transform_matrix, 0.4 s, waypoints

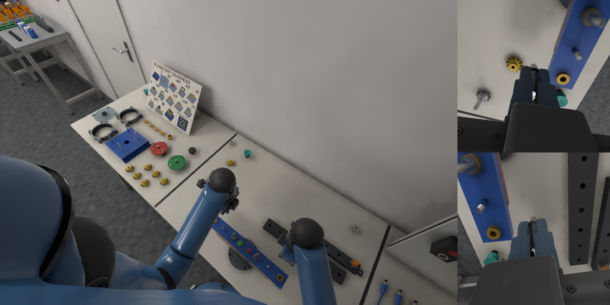R 321 -108 157, 2 0 -100, 96 -29 2, 9. L 402 132 172, 7 -2 -100, -95 30 -8, 9. Base. Camera 103 23 908, 59 20 -78, 32 -95 0
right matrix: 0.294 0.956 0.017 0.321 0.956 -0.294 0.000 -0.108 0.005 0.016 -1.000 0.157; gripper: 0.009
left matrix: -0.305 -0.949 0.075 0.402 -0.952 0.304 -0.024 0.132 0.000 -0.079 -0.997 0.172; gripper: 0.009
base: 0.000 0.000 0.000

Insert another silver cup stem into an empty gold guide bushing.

right matrix: 0.358 0.934 0.018 0.263 0.934 -0.358 0.011 -0.107 0.016 0.013 -1.000 0.169; gripper: 0.000
left matrix: -0.295 -0.953 0.071 0.402 -0.956 0.294 -0.024 0.132 0.002 -0.075 -0.997 0.172; gripper: 0.000
base: 0.000 0.000 0.001
